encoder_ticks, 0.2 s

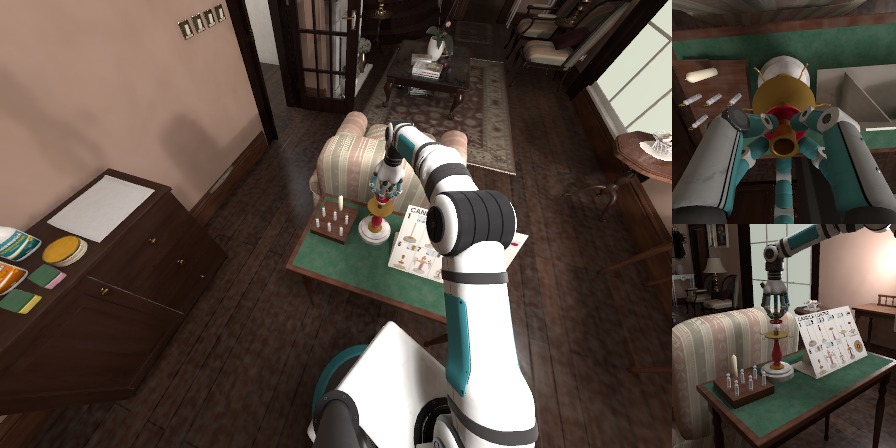R joints -46 54 57 0 69 170, 550 504 1052, 0 0 -100, -56 -83 0, 33, tips 0 -24 146, 24 -8 146, 14 19 146, -15 20 146, -24 -8 147. Torso joints 771. Base. Camera -6 239 1705, 40 38 -83, 69 -73 0
1528,2662,2697,2049,2832,3979,33,0,-24,146,24,-8,146,14,19,146,-15,20,146,-24,-8,147,771,0,0,2048

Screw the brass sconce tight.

1528,2663,2696,2049,2832,3920,34,0,-24,146,23,-8,146,14,20,146,-15,20,146,-25,-8,147,771,0,0,2048
